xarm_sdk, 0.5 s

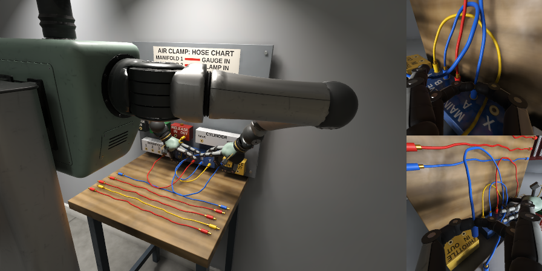R 497 -231 133, 17 57 -80, -1 82 58, 0, tips 0 -9 129, 23 89 140, 0 7 131, -23 78 145. L 601 -4 51, 17 -56 -81, 0 82 -57, 1, tips 0 11 130, 23 -86 141, 0 -8 131, -23 -92 138. Base. Camera -295 -495 604, 85 37 -37, 41 -91 3
right.set_servo_cartesian([497.3, -231.3, 133.3, 144.2, 8.4, 174.6])
right.set_gripper_position(0)
right.move_thumb(0.0, -9.4, 128.5)
right.move_index(23.0, 89.0, 140.1)
right.move_middle(0.0, 7.0, 130.7)
right.move_ring(-23.0, 77.8, 144.8)
left.set_servo_cartesian([601.4, -4.2, 51.4, -145.1, 8.1, -174.2])
left.set_gripper_position(7)
left.move_thumb(0.0, 11.0, 129.6)
left.move_index(23.0, -86.0, 141.0)
left.move_middle(0.0, -7.8, 131.4)
left.move_ring(-23.0, -91.7, 138.2)
base.move(0.0, 0.0, 0.0)

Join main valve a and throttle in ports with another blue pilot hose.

right.set_servo_cartesian([497.0, -231.2, 133.6, 144.2, 8.5, 174.6])
right.move_thumb(0.0, 11.1, 112.1)
right.move_index(23.0, 89.2, 140.1)
right.move_middle(0.0, -24.1, 102.8)
right.move_ring(-23.0, 78.1, 144.7)
left.set_servo_cartesian([601.5, -4.1, 51.5, -145.2, 8.0, -174.2])
left.set_gripper_position(448)
left.move_thumb(0.0, 43.6, 138.1)
left.move_index(23.0, -102.6, 129.0)
left.move_middle(0.0, -41.5, 140.3)
left.move_ring(-23.0, -103.9, 127.5)
